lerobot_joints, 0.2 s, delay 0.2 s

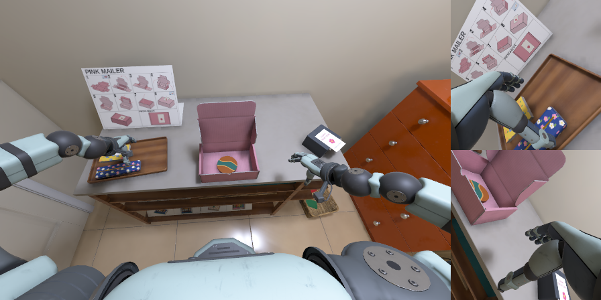R joints 49 100 109 140 22 21 -86, 380 -292 949, 16 7 -98, 93 33 17, 81, tips 13 -11 103, 18 87 105, 3 89 106, -11 90 102. L joints 117 63 41 103 34 17 -54, 528 357 920, 0 -1 -100, -100 -4 0, 81, tips 12 17 100, 17 -95 101, 3 -96 102, -11 -97 98. Torso joints 776. Base. Head -4 56. Camera 124 -5 1497, 56 -4 -83, -7 -100 0
{"right_j1.pos": 49.1, "right_j2.pos": 100.4, "right_j3.pos": 108.7, "right_j4.pos": 139.7, "right_j5.pos": 22.0, "right_j6.pos": 21.4, "right_j7.pos": -85.8, "right_grip.pos": 100, "right_thumb_x.pos": 12.6, "right_thumb_y.pos": -10.5, "right_thumb_z.pos": 103.1, "right_index_x.pos": 17.7, "right_index_y.pos": 87.4, "right_index_z.pos": 104.8, "right_middle_x.pos": 3.4, "right_middle_y.pos": 89.2, "right_middle_z.pos": 105.5, "right_ring_x.pos": -10.7, "right_ring_y.pos": 90.0, "right_ring_z.pos": 102.0, "left_j1.pos": 116.9, "left_j2.pos": 63.3, "left_j3.pos": 40.7, "left_j4.pos": 103.4, "left_j5.pos": 33.6, "left_j6.pos": 16.9, "left_j7.pos": -54.0, "left_grip.pos": 100, "left_thumb_x.pos": 12.5, "left_thumb_y.pos": 16.9, "left_thumb_z.pos": 99.6, "left_index_x.pos": 17.4, "left_index_y.pos": -95.1, "left_index_z.pos": 100.8, "left_middle_x.pos": 3.4, "left_middle_y.pos": -96.2, "left_middle_z.pos": 102.2, "left_ring_x.pos": -10.8, "left_ring_y.pos": -96.6, "left_ring_z.pos": 98.0, "t1.pos": 775.6, "forward.pos": 0.0, "left.pos": 0.0, "turn_left.pos": 0.0, "pan.pos": -4.0, "tilt.pos": 55.9}

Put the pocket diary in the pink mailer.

{"right_j1.pos": 49.2, "right_j2.pos": 100.4, "right_j3.pos": 108.8, "right_j4.pos": 139.7, "right_j5.pos": 22.2, "right_j6.pos": 21.4, "right_j7.pos": -85.6, "right_grip.pos": 100, "right_thumb_x.pos": 12.5, "right_thumb_y.pos": -10.4, "right_thumb_z.pos": 103.7, "right_index_x.pos": 17.7, "right_index_y.pos": 88.6, "right_index_z.pos": 104.6, "right_middle_x.pos": 3.4, "right_middle_y.pos": 89.1, "right_middle_z.pos": 105.5, "right_ring_x.pos": -10.6, "right_ring_y.pos": 90.0, "right_ring_z.pos": 102.1, "left_j1.pos": 111.1, "left_j2.pos": 60.7, "left_j3.pos": 41.4, "left_j4.pos": 78.8, "left_j5.pos": 27.6, "left_j6.pos": -0.3, "left_j7.pos": -63.5, "left_grip.pos": 100, "left_thumb_x.pos": 12.4, "left_thumb_y.pos": 17.1, "left_thumb_z.pos": 99.5, "left_index_x.pos": 17.4, "left_index_y.pos": -95.3, "left_index_z.pos": 100.7, "left_middle_x.pos": 3.4, "left_middle_y.pos": -96.2, "left_middle_z.pos": 102.2, "left_ring_x.pos": -10.8, "left_ring_y.pos": -96.4, "left_ring_z.pos": 98.1, "t1.pos": 774.8, "forward.pos": 0.0, "left.pos": -0.1, "turn_left.pos": 0.0, "pan.pos": -4.0, "tilt.pos": 55.9}
